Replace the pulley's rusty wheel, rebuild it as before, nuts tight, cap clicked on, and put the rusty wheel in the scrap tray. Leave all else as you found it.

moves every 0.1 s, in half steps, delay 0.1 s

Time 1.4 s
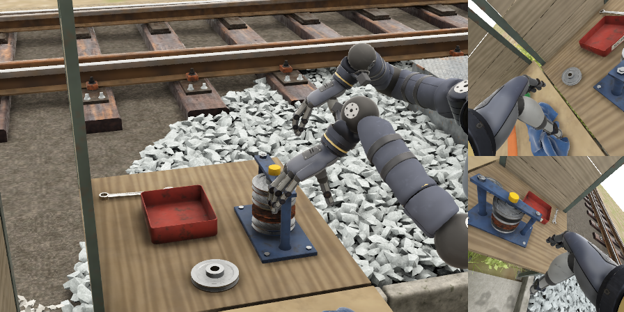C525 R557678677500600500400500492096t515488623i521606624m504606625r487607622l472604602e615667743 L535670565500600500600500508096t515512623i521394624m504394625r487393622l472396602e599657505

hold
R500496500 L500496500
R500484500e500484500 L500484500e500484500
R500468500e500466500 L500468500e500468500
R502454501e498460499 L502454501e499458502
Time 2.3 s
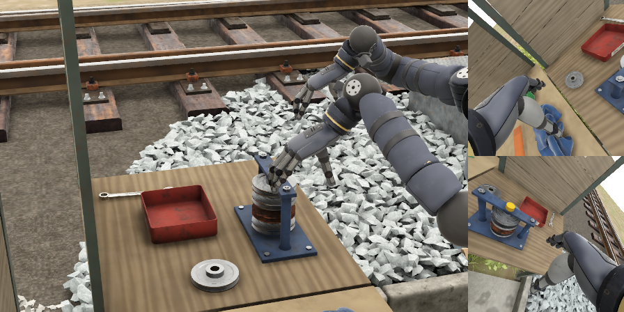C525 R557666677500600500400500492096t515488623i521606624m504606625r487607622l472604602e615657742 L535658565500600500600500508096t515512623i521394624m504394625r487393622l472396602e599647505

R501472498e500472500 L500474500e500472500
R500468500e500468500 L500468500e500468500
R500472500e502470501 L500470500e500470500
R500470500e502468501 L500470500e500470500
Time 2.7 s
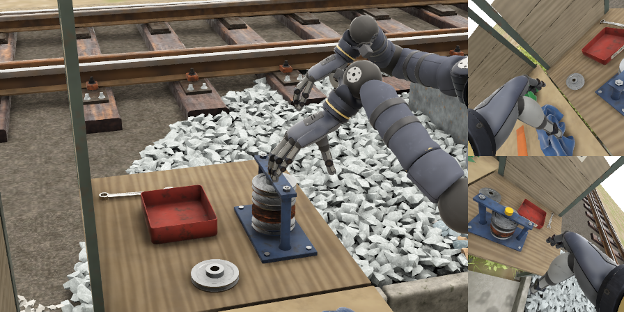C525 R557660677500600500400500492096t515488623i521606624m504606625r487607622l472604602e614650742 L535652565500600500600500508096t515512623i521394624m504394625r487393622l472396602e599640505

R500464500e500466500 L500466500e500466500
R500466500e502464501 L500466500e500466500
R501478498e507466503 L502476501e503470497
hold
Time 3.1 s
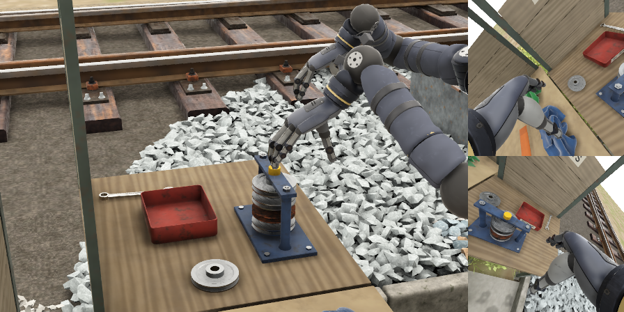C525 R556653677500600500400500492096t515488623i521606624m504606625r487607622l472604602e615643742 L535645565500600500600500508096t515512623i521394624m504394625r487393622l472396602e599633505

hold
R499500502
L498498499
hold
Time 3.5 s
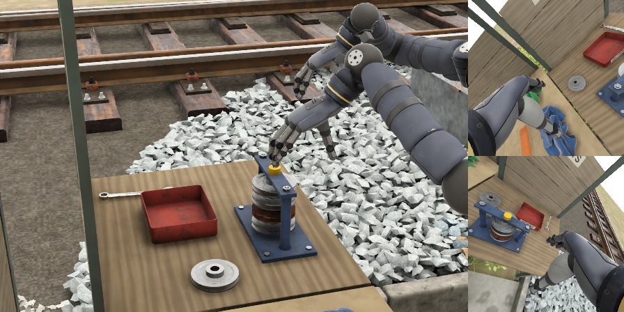C525 R556652677500600500400500492096t515488623i521606624m504606625r487607622l472604602e616641743 L535644565500600500600500508096t515512623i521394624m504394625r487393622l472396602e599631505

hold
Li499500500m500510500r500504501
Li497500500m500534493r500524499l501512505
Li495500500m501555471r501558481l504543504
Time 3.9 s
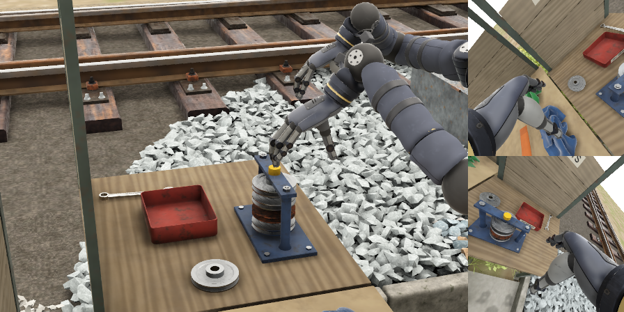C525 R557652677500600500400500492096t515488623i521606624m504606625r487607622l472604602e616641743 L535644565500600500600500508096t515512623i520394624m504408625r488401623l472398604e599631505

Li495500500m502549457r502559455l507563480
Lm502527462r503538450l506550456
Lm501508480r501510465l503521459
Lm500502492r501501486l500502476
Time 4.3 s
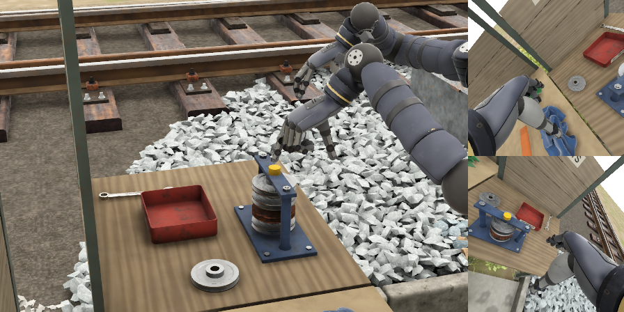C525 R557652677500600500400500492096t515488623i521606624m504606625r487607622l472604602e616641743 L535644565500600500600500508072t515512623i515395624m506456582r490460575l479463575e599631505

Lm500500495l500499494
Lm500500496r500500498l501500498
Ri499500500m500493500r500499500 Ll501500498
Ri497500500m500467494r500480501l501492504
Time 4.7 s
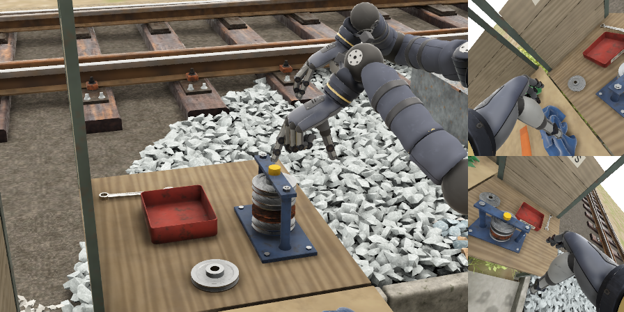C525 R556652677500600500400500492096t515488623i521606624m504606625r487607622l472604602e616641743 L535644565500600500600500508072t515512623i515395624m506457575r490460567l479462562e599631505

Ri495500500m501445473r501448487l503463506
Ri495500500m502449457r502437457l507439486
Rm502472461r502458447l506447460 Ll500499499
Rr502486461l505473456
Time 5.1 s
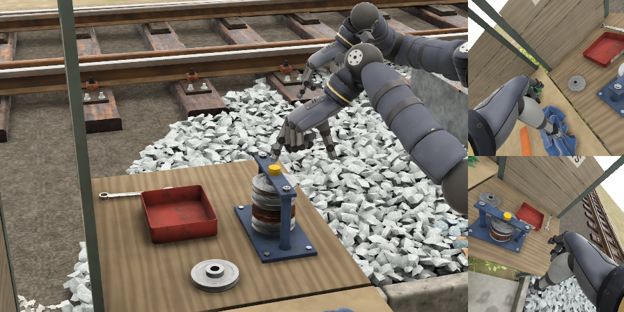C525 R556652677500600500400500492073t515488623i516605624m505547591r489544594l476552600e616641743 L535644565500600500600500508072t515512623i515395624m506457575r490460566l479462560e599631505

Rm500497492r501499487l501496474
Rm500500494r500500498l500500491
Rr500500498
Rr500500498l500500498
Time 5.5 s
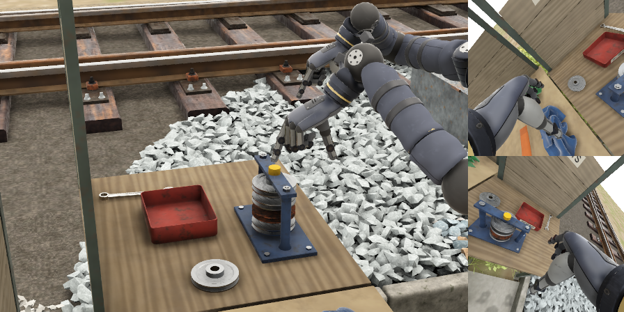C525 R556652677500600500400500492072t515488623i515605624m506544575r490540569l479538563e616641743 L535644565500600500600500508072t515512623i515395624m506457575r490460566l479461560e599631505

R501500498t500504501i500491502r500501497l500501497 L502502501500504500500t500496501i500509502
R496504488500502500500t500512501i500483499 L505508504500528500500t500488501i500517499
R492510477500504500500i500484497r500500499l500500498 L510518508500554500500i500516497
R489516468500506500500t500512499i500488490 L513524510500572500500t500488499i500512490
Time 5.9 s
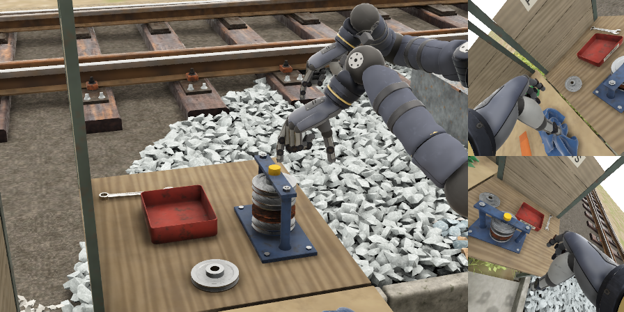C525 R556653675500600500400500493057t515496624i515592625m506544574r490541566l479539560e614641742 L536646566500600499600500494057t515504624i515408625m506457575r490460566l479461560e600632504

R488520461500506500500t500510494i501488484 L517526511502580501500t500490494i501512484
R487522458500508500500t500513487i501489487 L517528511502584501500t500487487i501511487
R485522457500508500500t500511484i501490493 L516528513500584500500t500489484i501510493
R483522457500508500500t501511488i500498498 L516526515500584500500t501489488i500502498
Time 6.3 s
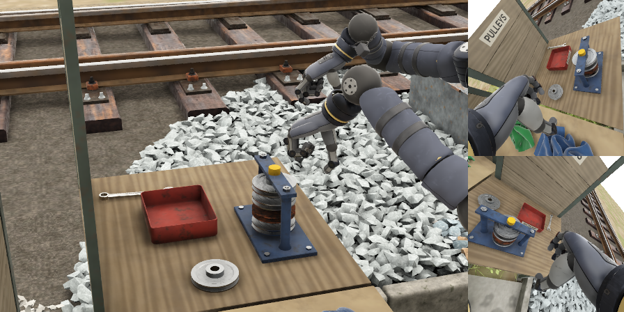C525 R553657667500600500400500498034t516511616i516576608m506544574r490540566l478539560e606645736 L539652568500600500578500438033t516489616i516424608m506457575r490460566l479461560e605639499

R483522457500508500500t500507495i500499499 L516528515501584498500t500493495i500501499
R486522455500508500500t500508499i501491497m500500499r500500498l501500499e462504465 L516528515500584500500t500492499i501509497m500500498r500500498l500500499
R486522455500508500500t500502499i500497500m500499500r500501500l501500500e465494469 L516528515502586501500t500498499i500503500m500500499r500499500l500501500
R485522457499508502500t501503499e468496468 L516528513500586500500t501497499
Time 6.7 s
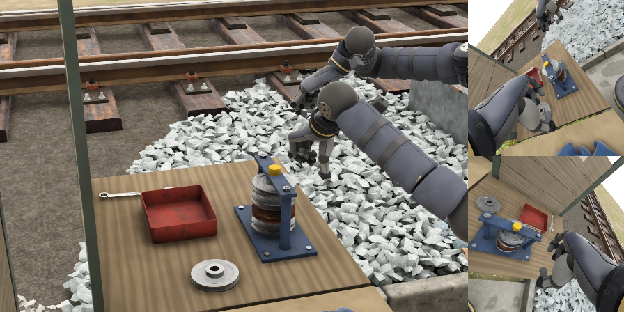C525 R550662657501600500400501504020t516521607i517569606m506544574r490540565l479539559e597648728 L543658571500600500526500403020t516479607i517431606m506457574r490460565l479461559e602643503

R485522457499508502500i500499500r500500501e468498466 L516526513500584500500i500500501m500500501r500500501
R485522457500508500500t501512496i502486495m500500498r500500498l500501498e468492466 L516526515500584500500t501489496i502513495m500500499r500500498l500499498
R486522455500508500500t500501500i500500501m500501500r500499500l499500500e469496464 L516528515500584500500t500499500i500500501m500500501r500501500l500499500e466496551
R486522455500508500500l500500501e471504460 L517528516500584500500i499496501e469476544
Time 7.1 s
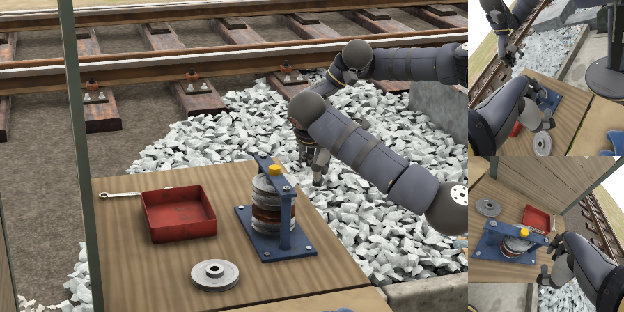C525 R546667647500600500401500510010t517528605i518563605m506543573r490540565l479539559e590646720 L546664575500600500463500407011t517473605i518437605m506457573r490460565l478461559e595645512

R487522456500508500500r500500501l500500501e473500461 L517526516500584500500r500500501e469450539
R487522458500508500500e474492464 L516526515499584502500e474442539
R485522457500508500500t500499500i500501500e475496460 L516526513499584502500t500501500e475444542
R485520457499508502500 L516528515500584500500e477446547
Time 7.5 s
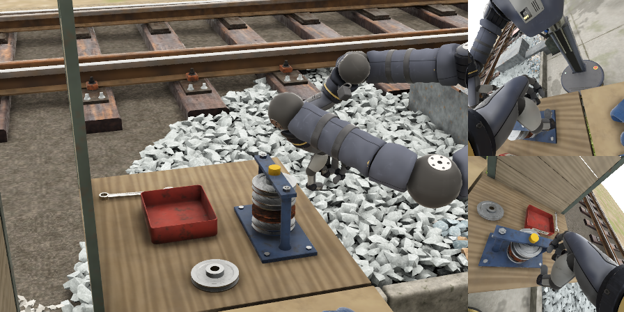C525 R543672638500600500401500516018t517524606i517570608m506544574r490540566l479539560e583646711 L550670578500600500415500448018t517476606i517430607m506457574r490460566l478461560e588637522

R486520460499506502500 L516526515502584501500e480446550
R488520465500506500500 L516526513502580501500e486442546
R492514471500506500500 L514522512500570500500e491442544
R495508481 L510514508500546500500e494462532
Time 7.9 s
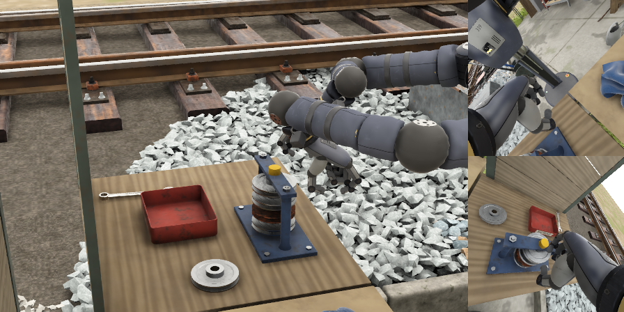C525 R540677629500600500403500522018t517524606i517570608m506544574r490540566l479539560e578648701 L554676581500600500401500513018t517476606i517429607m506457574r490460566l478460560e584622534

L505506504500522500500e498482514
R499502497
hold
L500500500500500500500
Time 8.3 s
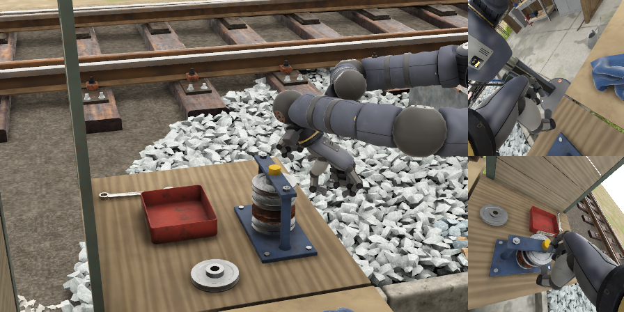C525 R540678627500600500403500522018t517524606i517570608m506544574r490540566l479539560e578648700 L554677582500600500403500523018t517476606i517429607m506457574r490460566l478460560e583619536

hold
L500500500
B500500495
B500500486
B500500474
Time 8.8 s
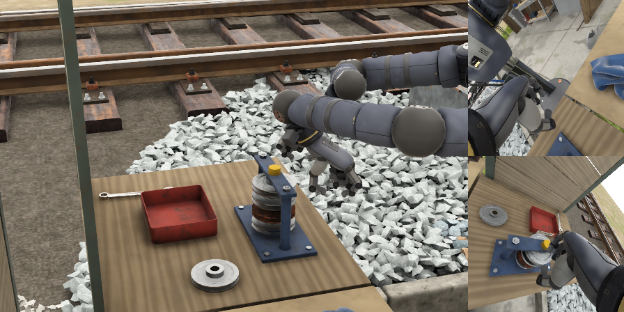C525 R540678628500600500403500523018t517524606i517570608m506544574r490540566l479539560e578648700 L554677583500600500403500524018t517476606i517429607m506457574r490460566l478460560e583619536

R500500504 B500500465
L500500504 B500500456
B500500448
R501498503 B500500440
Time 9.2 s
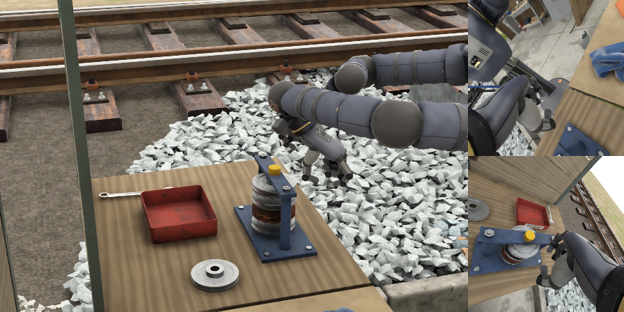C525 R542678644500600500406500534018t517524606i517570608m506544574r490540566l479539560e587648709 L551677597500600500406500535018t517476606i517429607m506457574r490460566l478460560e576619546

R501498503500502500500 L501498503 B500500434
B500500429
R502500501 B500500426
B500500423
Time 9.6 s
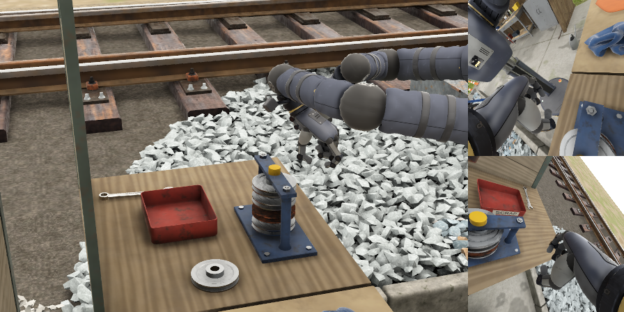C525 R553678675500600500417500556018t517524606i517570608m506544574r490540566l479539560e614648729 L550677627500600500417500555018t517476606i517429607m506457574r490460566l478460560e561619574

B500500421
B500500421
B500500422
B500500425
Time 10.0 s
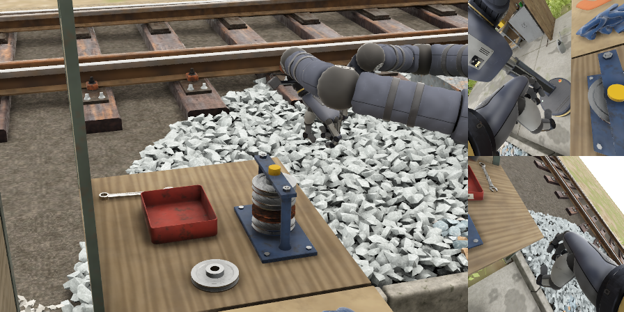C525 R568678699500600500431500572018t517524606i517570608m506544574r490540566l479539560e636648738 L555677653500600500430500572018t517476606i517429607m506457574r490460566l478460560e556619595

B500500429
B500500434
B500500440
B500500448
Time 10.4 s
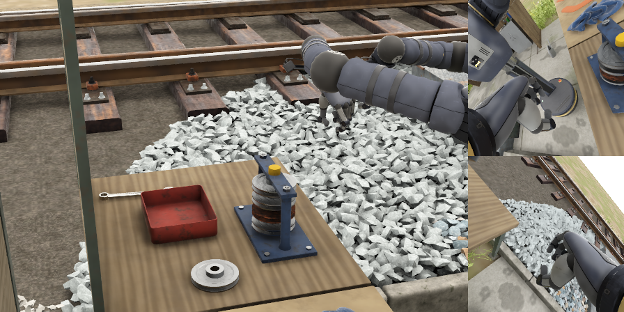C525 R591678722500600500450500586018t517524606i517570608m506544574r490540566l479539560e669648744 L568677680500600500449500586018t517476606i517429607m506457574r490460566l478460560e555619627

L499500497 B500500456
B500500465
B500500475
R497500497 B500500485
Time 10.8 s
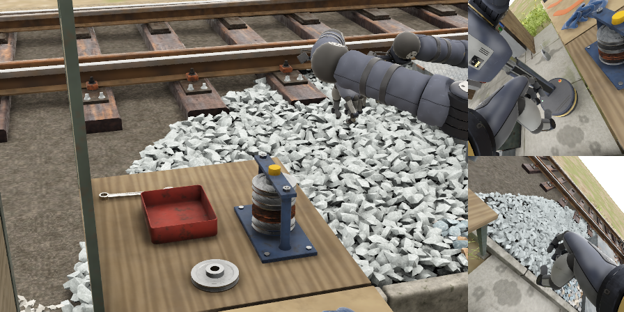C525 R603678730500600500459500591018t517524606i517570608m506544574r490540566l479539560e682648744 L575677691500600500458500591018t517476606i517429607m506457574r490460566l478460560e556619638

R495500496500498500500 L497500497 B501500494
B510500501
B524500504
B538500506
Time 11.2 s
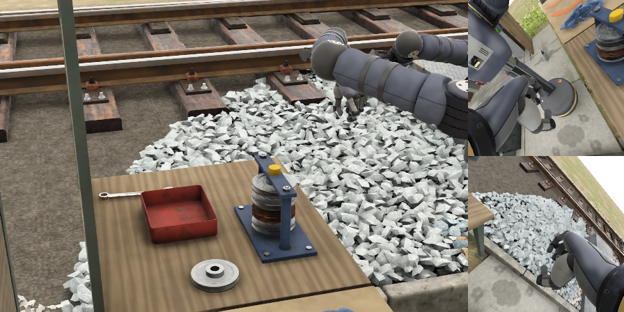C525 R603677732499600500459499591018t517524606i517570608m506544574r490540566l479539560e684648745 L575677693499600500460499592018t517476606i517429607m506457574r490460566l478460560e556619642

B547500508
R494504509 B551500508
B548500508
B540500507
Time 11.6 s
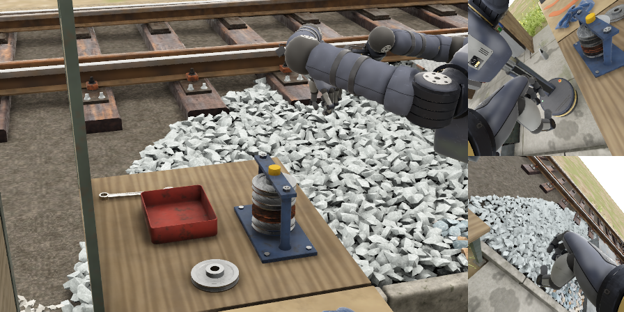C525 R586678747500600500458500591018t517524606i517570608m506544574r490540566l479539560e669648759 L558678708500600500458500591018t517476606i517429607m506457574r490460566l478460560e543619654

B527500505
B512500502
B502500505
B499500513
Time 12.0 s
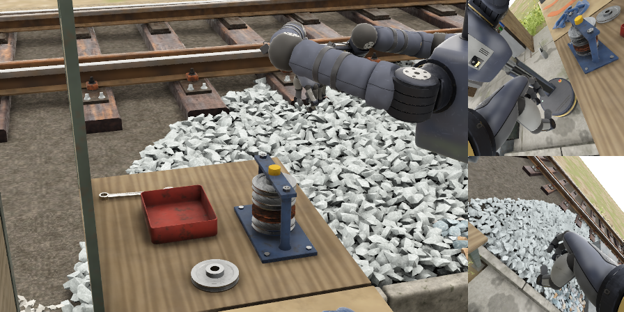C525 R577678754500600500456500590018t517524606i517570608m506544574r490540566l479539560e658648768 L550678714500600500457500590018t517476606i517429607m506457574r490460566l478460560e534619662

B499500524
B500500534
R494504500 L494504500 B500500544
R496502499 B500500553
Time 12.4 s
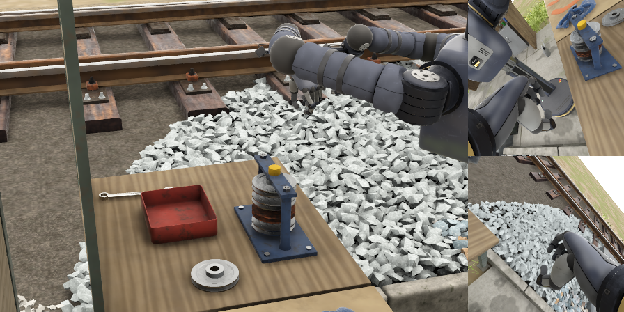C525 R567678745500600500447500585018t517524606i517570608m506544574r490540566l479539560e645648768 L544677702500600500448500585018t517476606i517429607m506457574r490460566l478460560e532619649

R500498496 L500498496 B500500560
B500500566
B500500572
R498500499 B500500576
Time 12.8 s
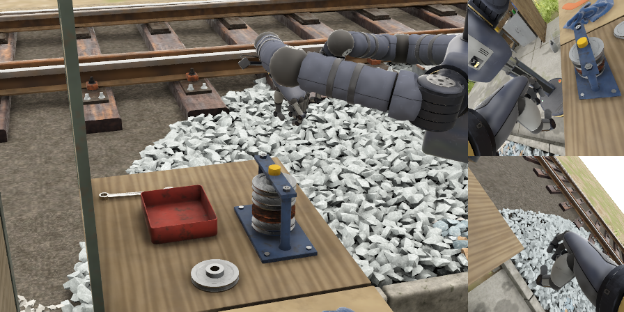C525 R547677725500600500432500573018t517524606i517570608m506544574r490540566l479539560e619648764 L534677679500600500432500573018t517476606i517429607m506457574r490460566l478460560e533619625

B500500578
B500500578
B500500578
B500500577
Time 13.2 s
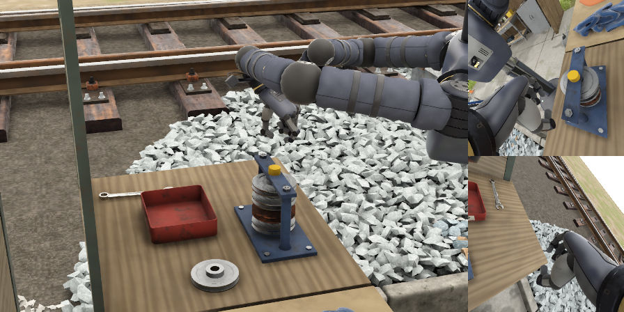C525 R532678701500600500418500557018t517524606i517570608m506544574r490540566l479539560e597648755 L528677653500600500418500557018t517476606i517429607m506457574r490460566l478460560e537619603

B500500573
B500500568
B500500562
B500500555
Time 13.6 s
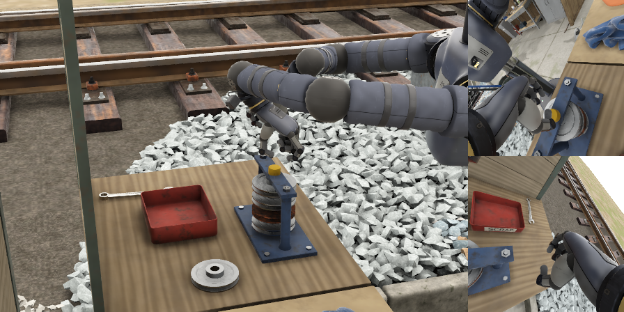C525 R521678673500600500407500538018t517524606i517570608m506544574r490540566l479539560e573648740 L528677625500600500408500538018t517476606i517429607m506457574r490460566l478460560e548619578

R501500503 B500500546
B500500537
L501500503 B500500527
R501500503 B501500517
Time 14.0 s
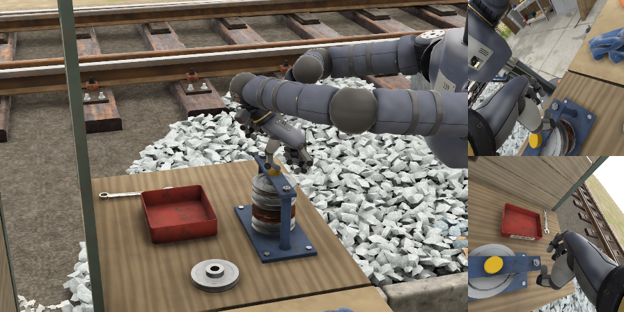C525 R518678655500600500403500525018t517524606i517570608m506544574r490540566l479539560e559648727 L531677609500600500403500525018t517476606i517429607m506457574r490460566l478460560e558619564

R500500504 L500500504
hold
hold
hold
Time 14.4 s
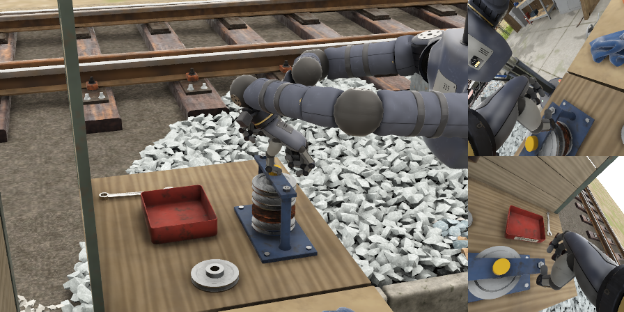C525 R517678653500600500403500523018t517524606i517570608m506544574r490540566l479539560e556648725 L531677607500600500403500523018t517476606i517429607m506457574r490460566l478460560e560620561

hold
hold
hold
hold
hold
